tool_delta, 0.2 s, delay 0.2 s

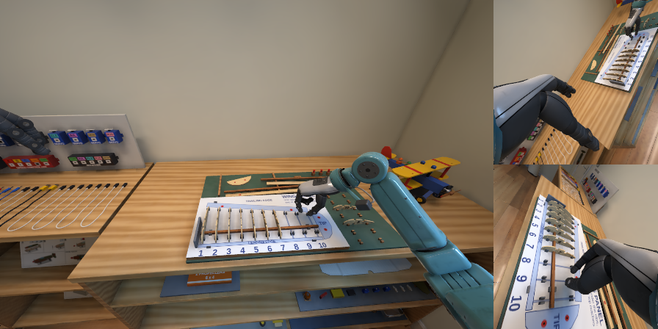R 187 401 370, -3 100 2, -88 -4 47, 4, tips 15 33 124, 15 61 125, 7 43 74. L -368 120 194, 0 100 0, -37 0 -93, 96, tips 15 12 123, 21 -106 124, 4 -106 125. Base. Head -19 32. Camera 488, 0 52 85, 100 0 0

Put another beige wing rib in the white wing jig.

R461437501502499547501t500500500i500500500m500500500 L500500500 B500500500 E500500
